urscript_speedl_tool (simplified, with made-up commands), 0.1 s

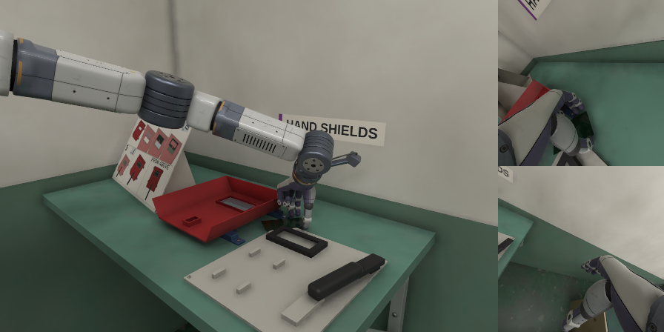R 233 13 182, 0 100 0, 89 0 45, 96, tips 15 -12 123, 21 106 124, 4 106 125, -13 107 122, -28 104 102. L 125 349 756, 0 100 1, 24 1 -97, 56, tips 15 -11 124, 24 -83 125, 7 -82 125, -10 -40 66, -22 -39 60. Base. Camera 363, 0 27 96, 100 1 0

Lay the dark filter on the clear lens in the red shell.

right: speedl(in_tool([0.000, 0.000, 0.000, 0.00, 0.00, 0.00]), a=5)
right: rq_move(0)
right: set_thumb([0.000, 0.000, 0.000])
right: set_index([0.000, 0.000, 0.000])
right: set_middle([0.000, 0.000, 0.000])
right: set_ring([0.000, 0.000, 0.000])
right: set_little([0.000, 0.000, 0.000])
left: speedl(in_tool([0.004, 0.006, 0.010, 0.00, 0.00, 0.00]), a=5)
left: rq_move(160)
left: set_thumb([-0.002, -0.060, -0.009])
left: set_index([-0.010, 0.038, 0.000])
left: set_middle([0.000, 0.041, -0.003])
left: set_ring([0.000, 0.000, 0.000])
left: set_little([0.000, 0.000, 0.000])
set_base([0.000, 0.000, 0.00])
